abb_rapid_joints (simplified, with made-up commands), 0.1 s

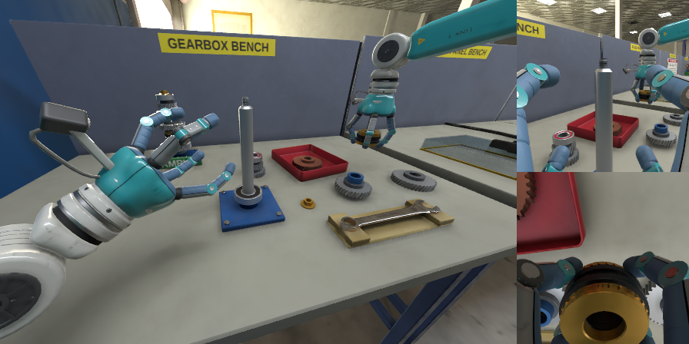R joints 58 85 -66 84 -84 77 -21, 452 -538 107, 0 0 -100, -84 -54 0, 48, tips 0 -31 123, 31 0 123, 0 30 123, -30 0 123. L joints 30 23 -57 104 -134 -10 -55, 415 -78 181, 40 -87 30, -74 -11 67, 93, tips 0 53 123, 53 0 123, 0 -53 123, -53 0 123. Torso joints 438. Base. Camera 159 -41 260, 79 -40 -46, -45 -89 0
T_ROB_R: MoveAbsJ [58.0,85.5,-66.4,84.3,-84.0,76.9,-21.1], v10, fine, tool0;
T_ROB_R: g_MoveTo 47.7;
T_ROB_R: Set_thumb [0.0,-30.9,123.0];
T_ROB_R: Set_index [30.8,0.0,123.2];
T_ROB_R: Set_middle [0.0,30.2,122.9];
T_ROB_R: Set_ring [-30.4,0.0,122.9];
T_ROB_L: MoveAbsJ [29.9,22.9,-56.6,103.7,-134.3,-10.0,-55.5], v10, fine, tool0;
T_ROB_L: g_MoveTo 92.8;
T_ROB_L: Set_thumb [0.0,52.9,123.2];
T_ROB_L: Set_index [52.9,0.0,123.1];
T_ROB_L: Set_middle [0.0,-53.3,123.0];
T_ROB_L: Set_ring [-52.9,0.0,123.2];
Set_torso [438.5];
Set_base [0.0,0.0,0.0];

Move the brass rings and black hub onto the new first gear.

T_ROB_R: MoveAbsJ [53.2,93.0,-66.0,87.4,-80.7,73.7,-23.2], v400, fine, tool0;
T_ROB_R: g_MoveTo 32.7;
T_ROB_R: Set_thumb [0.0,-13.6,116.7];
T_ROB_R: Set_index [5.2,0.0,112.5];
T_ROB_R: Set_middle [0.0,5.4,112.0];
T_ROB_R: Set_ring [-5.6,0.0,112.4];
T_ROB_L: MoveAbsJ [29.8,22.9,-56.5,103.8,-134.3,-10.0,-55.5], v10, fine, tool0;
T_ROB_L: g_MoveTo 92.6;
T_ROB_L: Set_thumb [0.0,53.7,123.2];
T_ROB_L: Set_index [53.3,0.0,123.0];
T_ROB_L: Set_middle [0.0,-53.4,122.9];
T_ROB_L: Set_ring [-52.7,0.0,123.2];
Set_base [0.1,0.0,0.0];
